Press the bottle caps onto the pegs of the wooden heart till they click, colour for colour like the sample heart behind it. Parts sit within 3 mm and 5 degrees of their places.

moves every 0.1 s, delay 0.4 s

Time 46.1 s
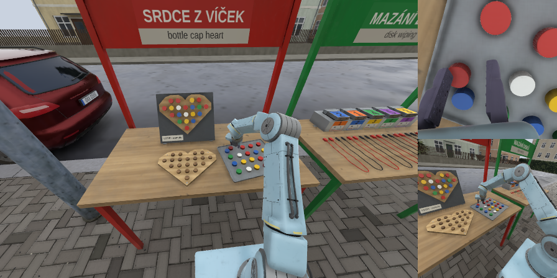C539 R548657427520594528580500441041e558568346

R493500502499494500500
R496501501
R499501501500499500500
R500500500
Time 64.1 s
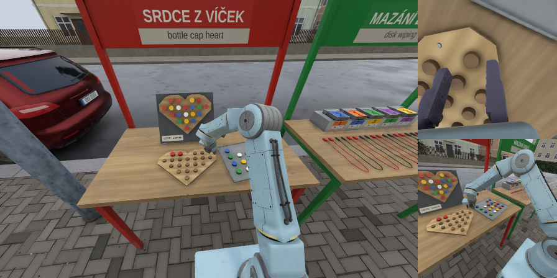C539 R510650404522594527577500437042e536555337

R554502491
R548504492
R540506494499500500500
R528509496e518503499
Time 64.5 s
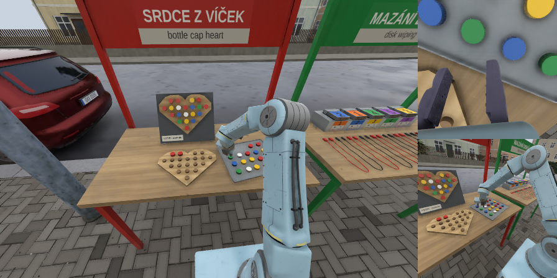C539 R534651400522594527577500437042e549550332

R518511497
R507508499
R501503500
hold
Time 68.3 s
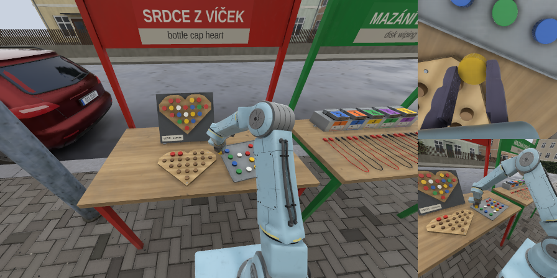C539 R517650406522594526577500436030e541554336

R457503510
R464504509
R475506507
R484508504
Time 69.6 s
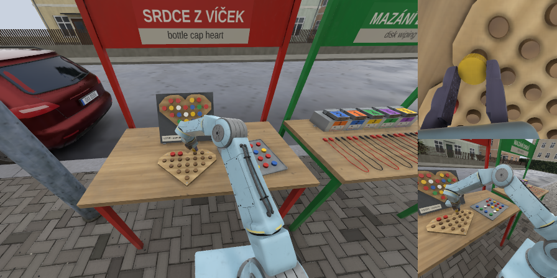C539 R479654415522594526577500436030e517571345

R500512500
R500513500
R500512500
R500515500
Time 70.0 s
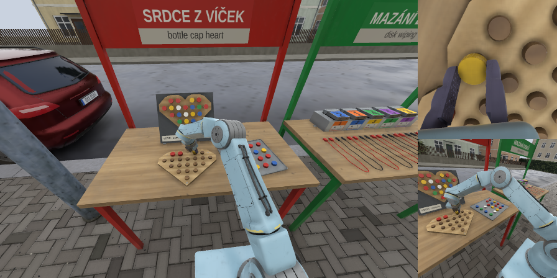C539 R479659415522594526577500436030e516573347

R500516500
R500515500
R500508500
R500502500
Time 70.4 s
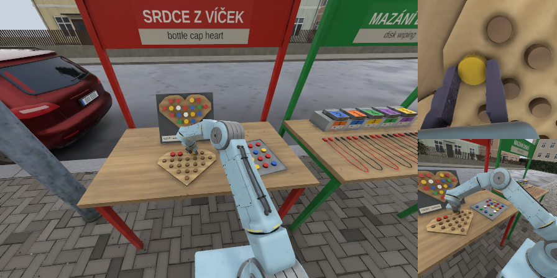C538 R478662415522594527577501436030e515575348

R500501500
hold
hold
R500501500499500500511
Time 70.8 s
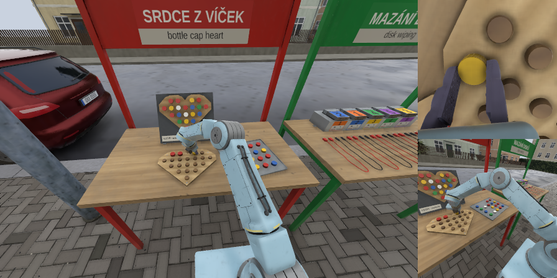C539 R479662415522594527577501436030e515575348

hold
hold
hold
R500496500
R501488499
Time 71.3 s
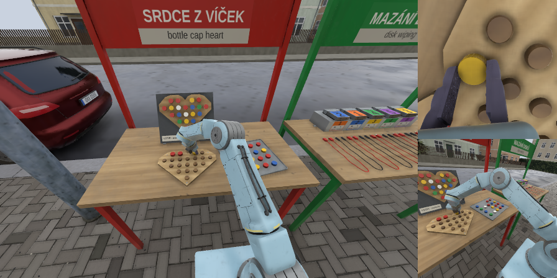C539 R479662415522594527577500436033e516575347

R507481498
R517478499
R530481500
R542487500e532482495
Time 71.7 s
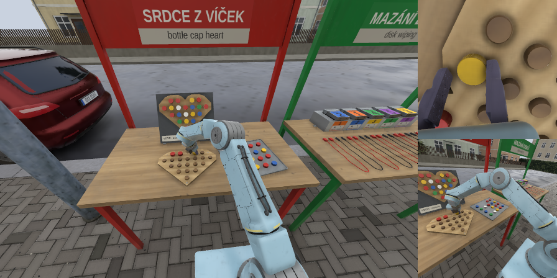C539 R479661414522594526577500436042e516575347

R551492500
R556495501
R556497500
R554499500
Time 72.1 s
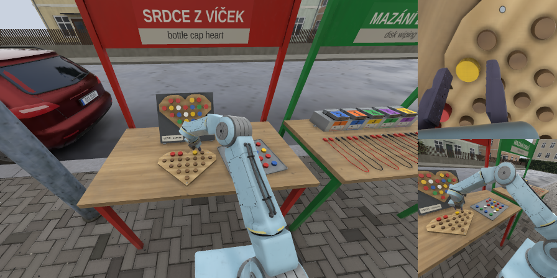C539 R486653414522594526577500436042e521568345

R555500500
R555500500
R555500501
R555501500e534497494
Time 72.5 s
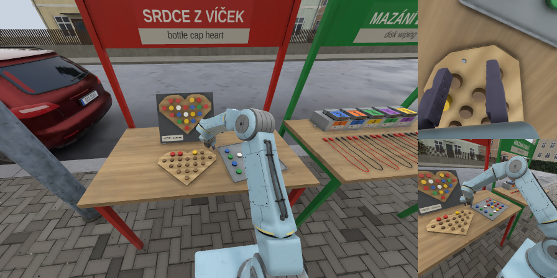C539 R509650415522594527577500436042e537561342

R554502500
R554502500
R551503501
R545505500
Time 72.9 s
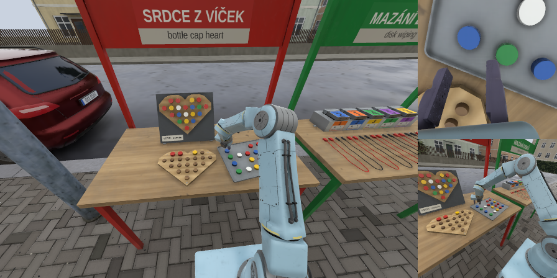C539 R533650415522594527577500436042e550557339

R534509500
R521511500
R511510501
R504505500500500500500
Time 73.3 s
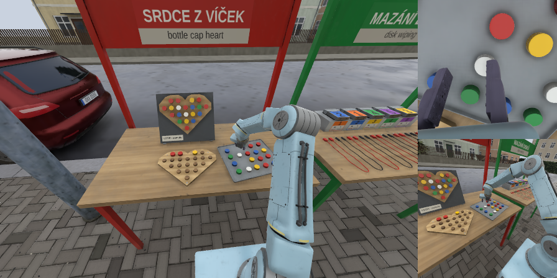C539 R556651415522594527577500436042e563557336

hold
hold
hold
R500508500
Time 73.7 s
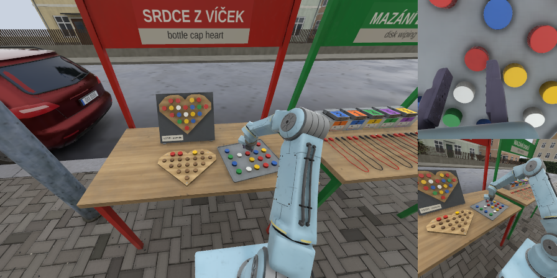C539 R566655415522594527577500436042e569559337

R500515500
R500517500
R499513500
R498509501
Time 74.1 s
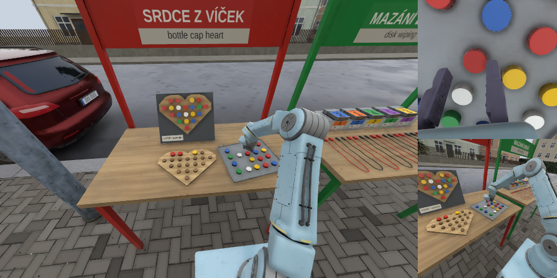C539 R567656415522594527577500436042e569559337

R498506501
R499503501
hold
hold
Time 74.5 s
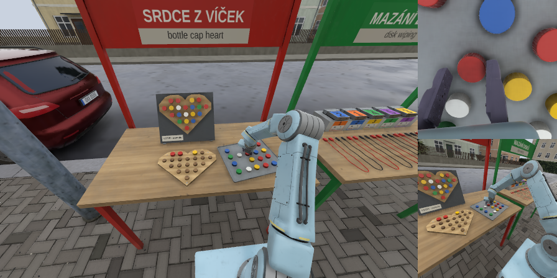C539 R567662415522594527577500436042e569562339

hold
R500500500500500500460
hold
hold
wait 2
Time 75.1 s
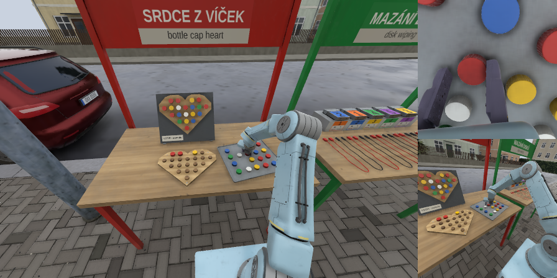C539 R566663416522594527577500436042e568563340

hold
R500496500
R500488500
R495481500
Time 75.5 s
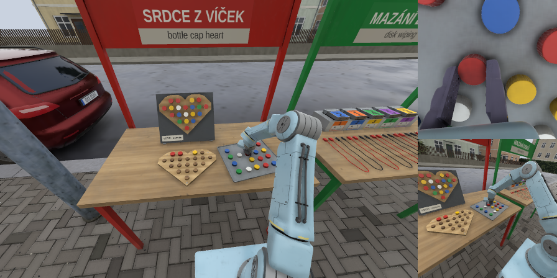C539 R566663416522594527577500436031e568563340

R486477500
R472479501
R458483501
R450488501
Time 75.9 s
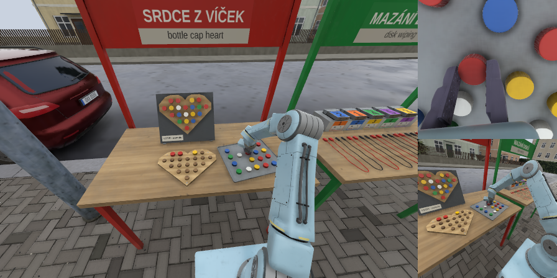C539 R566660416522594527577500436030e568562339

R447492501e473499505
R445496501e473502507
R445499501
R445499500
